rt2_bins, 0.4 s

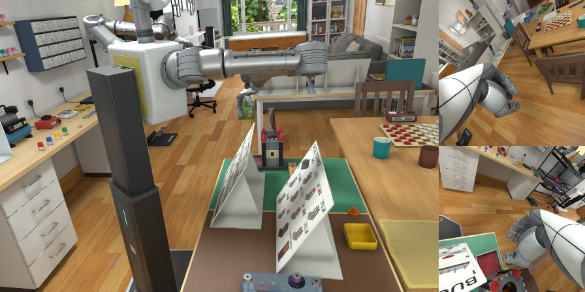R 458 -92 281, -2 -4 -100, 7 100 -4, 32, tips 15 27 134, 26 75 135, 6 75 135, -11 43 71. L 499 398 488, 0 0 -100, -100 10 0, 12, tips 16 -37 134, 26 -65 136, 7 -65 135, -11 -44 71. Base. Camera -540 -1134 769, 57 72 -40, 76 -65 -8

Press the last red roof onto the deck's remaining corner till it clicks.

1 128 128 128 128 128 128 175 128 128 128 128 128 128 128 128 128 128 128 128 128 128 128 128 128 128 225 128 128 128 128 128 128 128 128 128 128 128 128 128 128 128
